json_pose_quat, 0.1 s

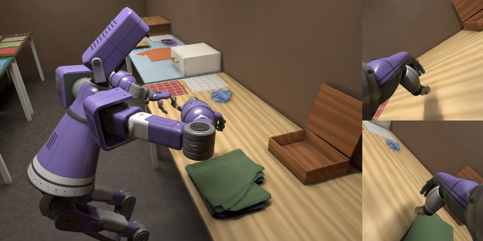R 490 -210 153, 17 2 -99, 98 13 17, 40, tips 15 19 124, 21 74 126, 4 74 126, -12 75 122. L 487 126 137, 37 -4 -93, -92 12 -38, 40, tips 15 -19 124, 21 -75 125, 4 -75 125, -13 -75 121. Base. Camera -234 -1025 820, 49 72 -49, 81 -59 -5
{"right": {"position": [0.490, -0.210, 0.153], "rotation": [0.056, 0.656, 0.750, 0.064], "gripper": 0.040, "thumb": [0.015, 0.019, 0.124], "index": [0.021, 0.074, 0.126], "middle": [0.004, 0.074, 0.126], "ring": [-0.012, 0.075, 0.122]}, "left": {"position": [0.487, 0.126, 0.137], "rotation": [0.128, -0.649, 0.736, -0.143], "gripper": 0.040, "thumb": [0.015, -0.019, 0.124], "index": [0.021, -0.075, 0.125], "middle": [0.004, -0.075, 0.125], "ring": [-0.013, -0.075, 0.121]}, "base": [0.000, 0.000, 0.000]}

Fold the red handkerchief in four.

{"right": {"position": [0.491, -0.210, 0.153], "index": [0.021, 0.073, 0.126], "ring": [-0.012, 0.074, 0.122]}, "left": {"position": [0.488, 0.127, 0.136], "gripper": 0.041, "index": [0.021, -0.075, 0.126], "ring": [-0.012, -0.076, 0.122]}, "base": [0.008, 0.034, -0.015]}
